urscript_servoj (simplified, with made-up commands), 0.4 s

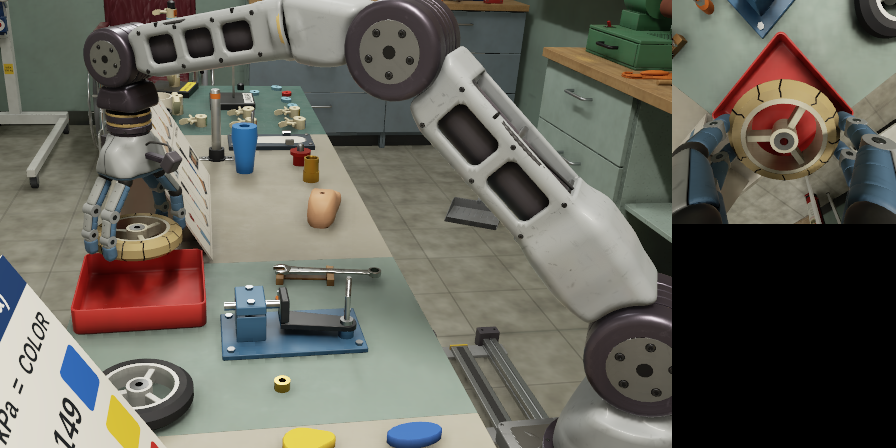R joints 32 41 63 0 77 -79, 894 -365 113, 0 0 -100, 69 72 0, 111, tips 19 -64 147, 18 64 147, -18 64 147, -18 -63 147. Torso joints 219. Camera 805 630 551, -18 -90 -39, -98 18 4
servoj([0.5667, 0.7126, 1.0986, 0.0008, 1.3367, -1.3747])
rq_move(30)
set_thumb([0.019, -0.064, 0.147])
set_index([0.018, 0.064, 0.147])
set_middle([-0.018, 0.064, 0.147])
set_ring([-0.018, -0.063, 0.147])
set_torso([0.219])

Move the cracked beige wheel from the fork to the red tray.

servoj([0.5662, 0.7325, 1.1418, 0.0015, 1.2675, -1.3743])
rq_move(60)
set_thumb([0.018, -0.033, 0.148])
set_index([0.018, 0.015, 0.145])
set_middle([-0.018, 0.015, 0.145])
set_ring([-0.018, -0.015, 0.145])
